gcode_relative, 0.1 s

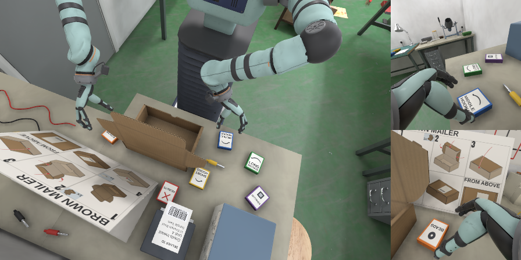R 624 -224 922, 16 56 -81, 96 -27 0, 81, tips 13 -8 104, 18 86 105, 3 86 105. L 473 199 909, 52 11 -85, 20 -98 -1, 67, tips 13 0 105, 18 -79 106, 3 -79 105. Base. Camera 832 140 1552, -43 -7 -90, -36 93 10

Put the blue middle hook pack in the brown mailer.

T1 G91 G1 X-0.1 Y0.3 Z-0.2 A0.0 B0.0 C0.0 S80.5
T2 G91 G1 X6.8 Y1.4 Z-10.8 A-0.2 B-0.1 C0.1 S66.3
T2 M100 (index) 0.0 1.1 0.0
T2 M100 (middle) 0.0 1.4 0.0
